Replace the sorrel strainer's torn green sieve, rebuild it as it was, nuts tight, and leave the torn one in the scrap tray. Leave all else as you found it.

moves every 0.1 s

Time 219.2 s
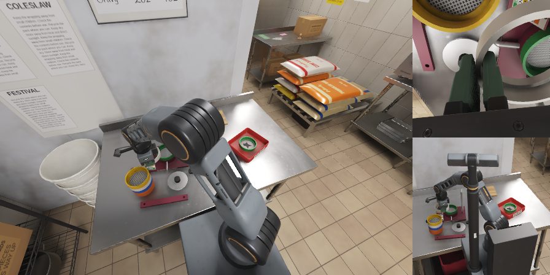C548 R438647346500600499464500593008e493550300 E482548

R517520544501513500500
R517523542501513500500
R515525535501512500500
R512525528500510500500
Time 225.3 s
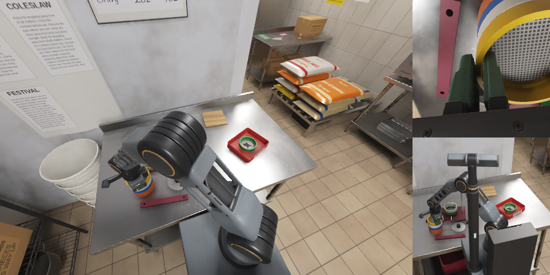C548 R429660323500600500443500582008e484553294 E482548

hold
hold
R500496500
R500491500
R500487501
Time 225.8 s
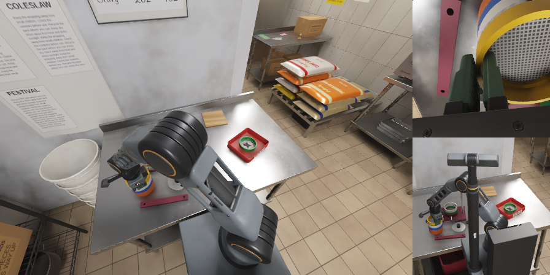C548 R429658323500600500443500582008e485552294 E482548

R501485503500501500500
R505487513500504500500
R509490524500507500500
R514493536500511500500
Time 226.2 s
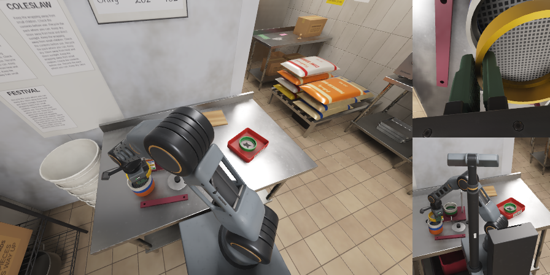C548 R431653328500600500448500586008e488550295 E482548

R516494542501513500500
R516496539501511500500
R512498531500509500500
R510500526500508500500
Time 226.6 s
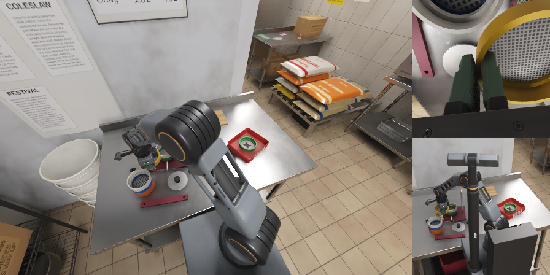C548 R437651344500600500463500593008e491551302 E482548

R510501525500507500500
R513503531501509500500
R516505538501511500500
R515508537500511500500
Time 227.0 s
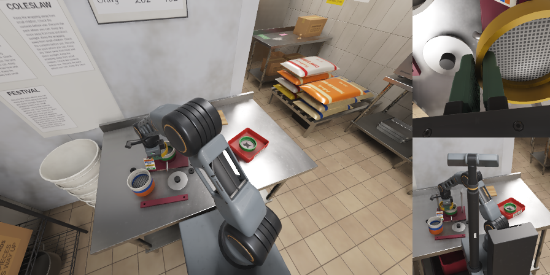C548 R443652358500600500476500597008e492554308 E482548

R511509528500509500500
R506510515501505500500
R503509505501502500500
R501506501
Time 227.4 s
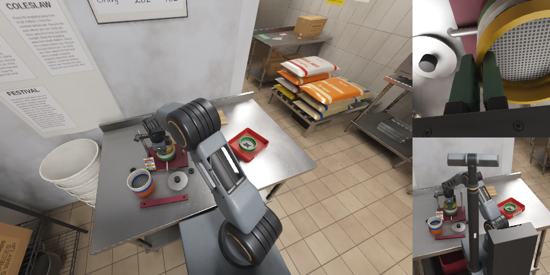C548 R446656365500600500485500599008e492558313 E482548

hold
hold
hold
R500503500
R500506500
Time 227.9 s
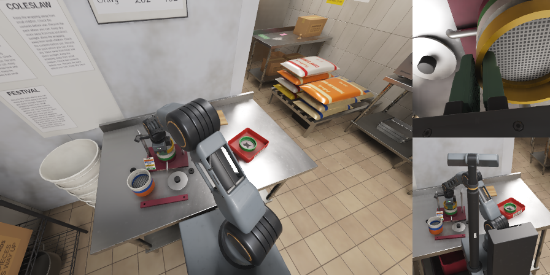C548 R446657365500600500485500599008e492558314 E482548

R500508500
R500508499
hold
R500501500
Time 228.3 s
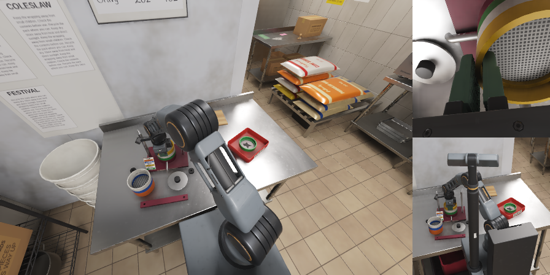C548 R446660365500600500485500599008e491560314 E482548

hold
hold
R500501500500500500518
hold
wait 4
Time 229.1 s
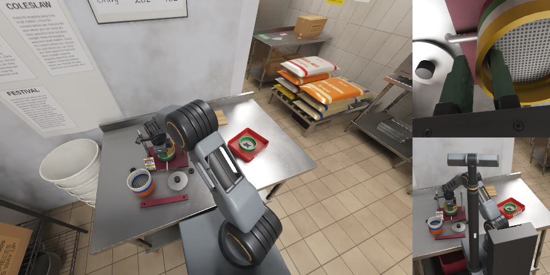C548 R446660365500600500485500599026e491560314 E482548

hold
hold
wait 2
R500494500
R500488500
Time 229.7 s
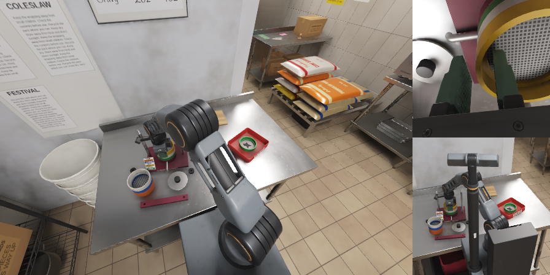C548 R446659365500600500485500599026e491559314 E482548

R499485497500499500500
R497486493500497500500
R493489481500494500500
R488491469500491500500
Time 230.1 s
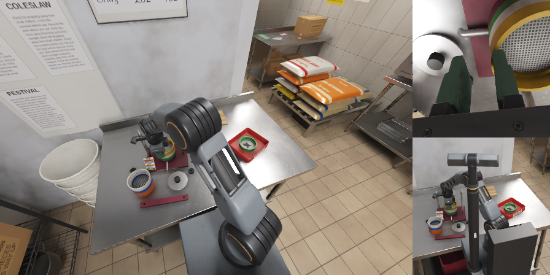C548 R444654359500600500479500598026e492556310 E482548

R484492461500488500500
R483494460500488500500
R486496465499490500500
R489498471499491500500
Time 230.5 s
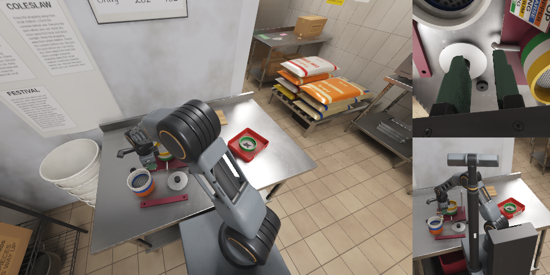C548 R437651344500600500463500593026e491552302 E482548

R488499471500491500500
R486501466500490500500
R485502463500489500500
R486504463500489500500
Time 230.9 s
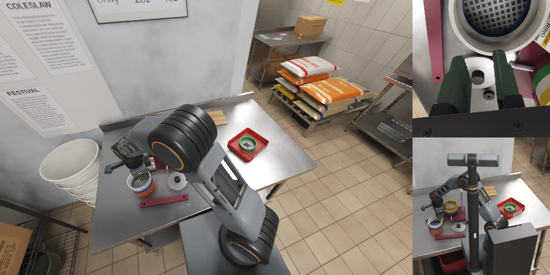C548 R431652329500600501449499586026e489550296 E482548

R490505472499492500500
R493506484499495500500
R497504494
R499501499500499500500
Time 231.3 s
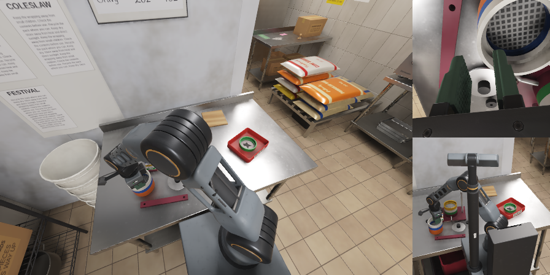C548 R429654323500600500443500582026e487551293 E482548

hold
hold
R501507500
R501514500
R501519500
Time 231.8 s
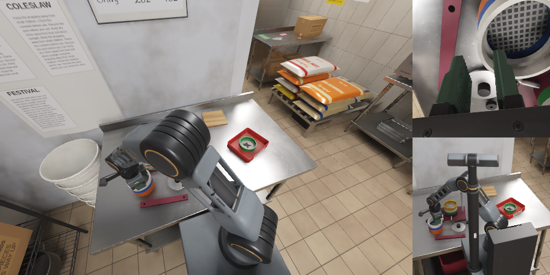C548 R429656323500600500443500582026e486552294 E482548

R500522501
R500519501
R501514500
R501507500
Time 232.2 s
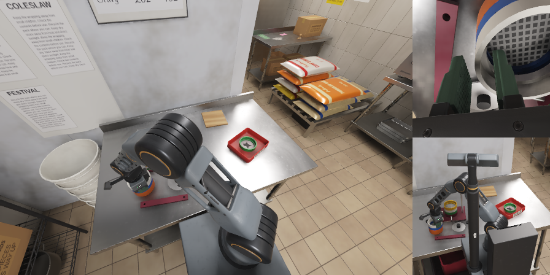C548 R429664323500600500443500582026e482555295 E482548

hold
R500500500
R500500500500500500474
hold
hold
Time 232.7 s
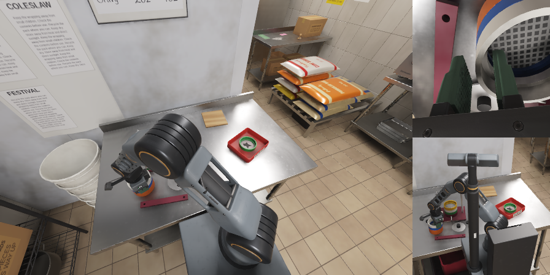C548 R429665323500600500443500582021e482555296 E482548

hold
hold
hold
hold
hold
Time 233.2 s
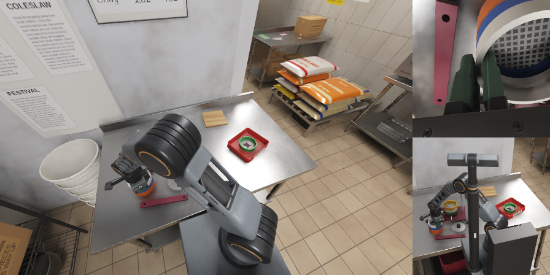C548 R429665323500600500443500582008e482555296 E482548

R500495500
R500490500
R500485501500501500500
R502483504500502500500
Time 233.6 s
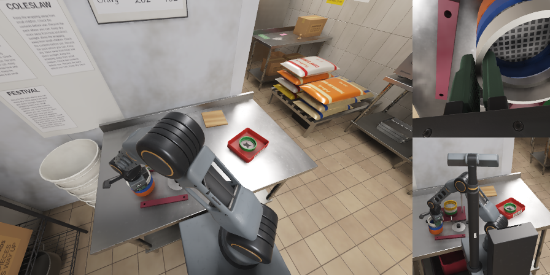C548 R429661323500600500444500583008e484554295 E482548

R507479515500506500500
R512478526500509500500
R515479533500511500500
R516482535500511500500
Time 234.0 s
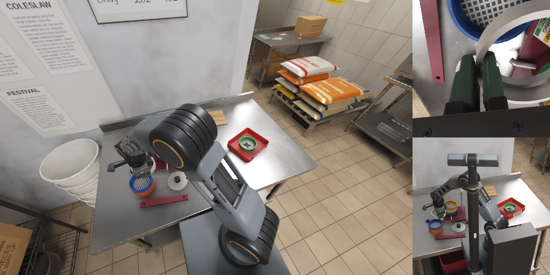C548 R434652335500600500456500590008e489550297 E482548

R516487540500512500500
R517493546501513500500
R518497550501514500500
R518498549500513500500
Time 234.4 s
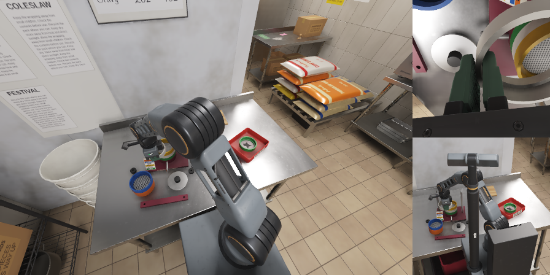C548 R442649354500600500474500597008e493552304 E482548

R516500540500511500500
R511503531501509500500
R506506517501505500500
R502509506500502500500
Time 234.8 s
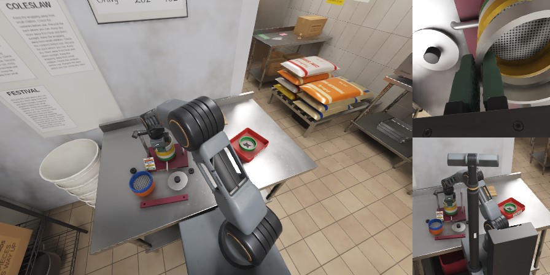C548 R446650365500600500485500599008e494555311 E482548

R500506501
hold
hold
hold
R500503500
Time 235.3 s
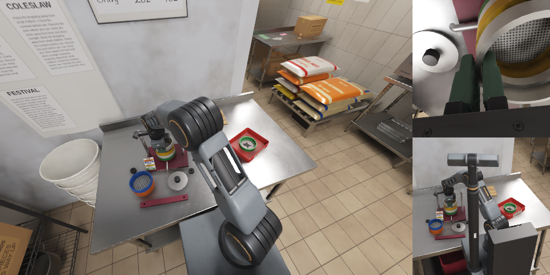C548 R446652365500600500485500599008e493556312 E482548

R500507500
R501509500
R500507500
R500504500
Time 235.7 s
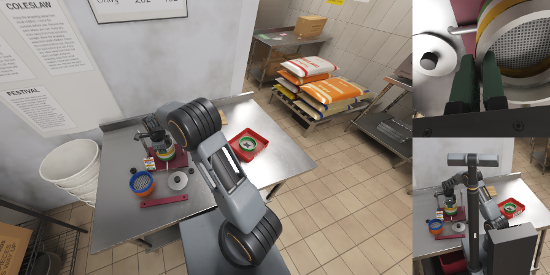C548 R446655366500600500485500599008e492557313 E482548

hold
hold
R500502499500500500518
hold
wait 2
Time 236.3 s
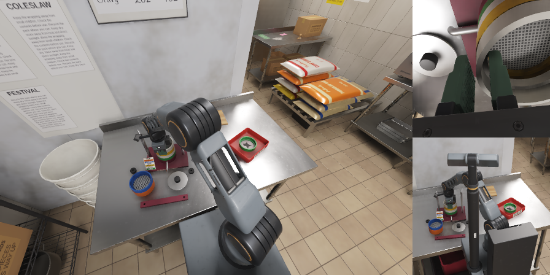C548 R446655365500600500485500599023e492558313 E482548

hold
hold
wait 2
R500493500
R500486500
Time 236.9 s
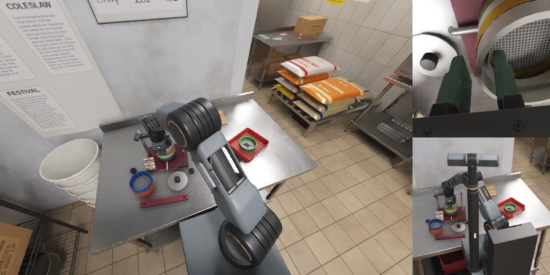C548 R446654365500600500485500599026e493557313 E482548

R498484495500498500500
R495486488500496500500
R488490474500492500500
R483494462500489500500
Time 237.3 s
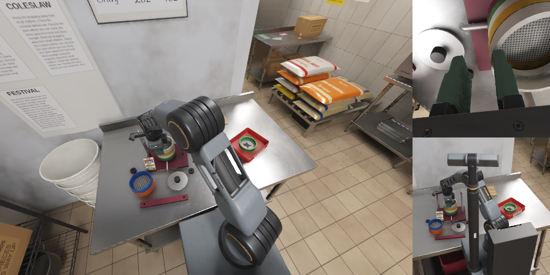C548 R443648359500600500479500598026e493554308 E482548

R483500460500489500500
R484506462500489500500
R484512459500487500500
R483517454500486500500
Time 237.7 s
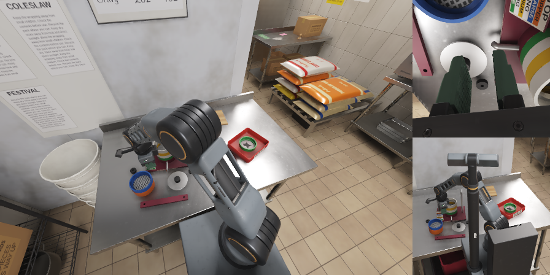C548 R436651342500600501462500592026e491551300 E482548

R482518452499486500500
R484517457499487500500
R489515470500490500500
R494511483500494501500
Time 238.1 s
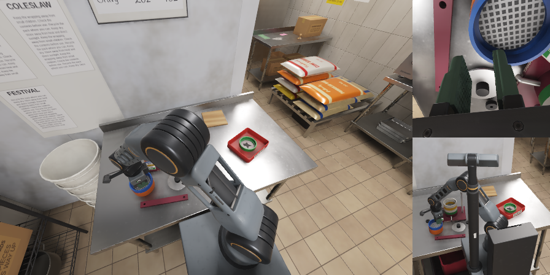C548 R429658325500600501445500584026e485552295 E482548

R498506493
R499502498
hold
hold
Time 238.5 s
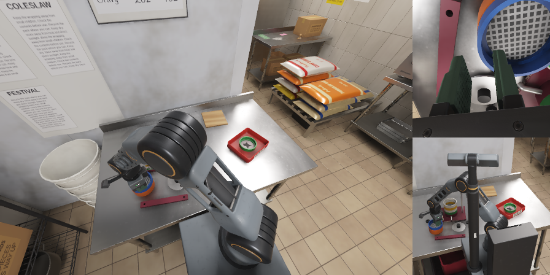C548 R429659323500600500443500582026e485553294 E482548

R501506501
R501513501
R501519501
R500521501
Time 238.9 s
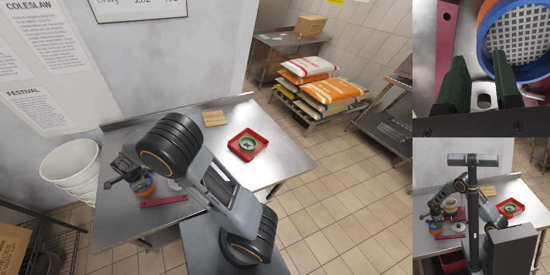C548 R429664323500600500443500582026e482555295 E482548

R501519500
R500514500
R500507500
R500502500
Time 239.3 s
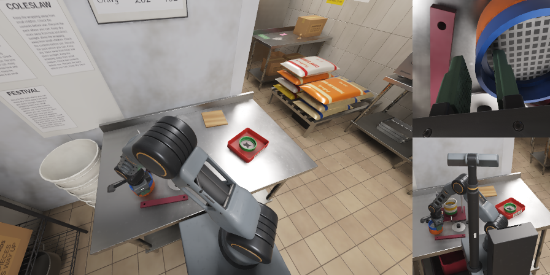C548 R429671323500600500443500582026e480558297 E482548

hold
R501500500500500500474
hold
R500500500
hold
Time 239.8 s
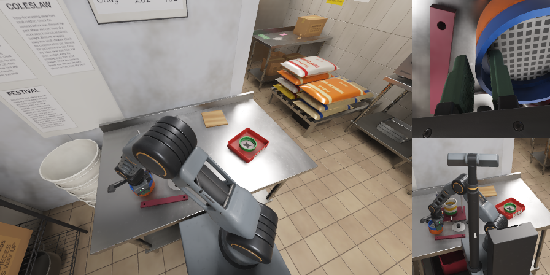C548 R429671323500600500443500582015e480558297 E482548

hold
hold
hold
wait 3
R500496500
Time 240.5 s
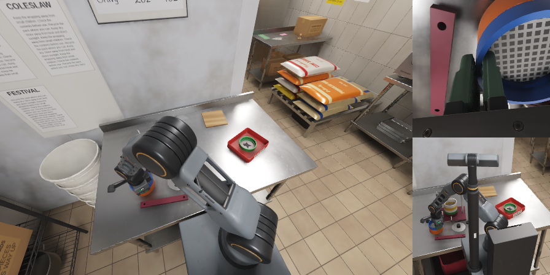C548 R429671323500600500443500582008e480558297 E482548

R500490500
R501482501500501500500
R502476504500503500500
R505468513500506500500
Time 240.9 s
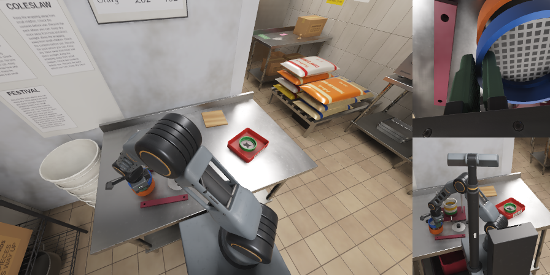C548 R429664324500600500445500584008e483554296 E482548

R509461523500509500500
R513461532500511500500
R514464537500512499500
R515470541500512499500
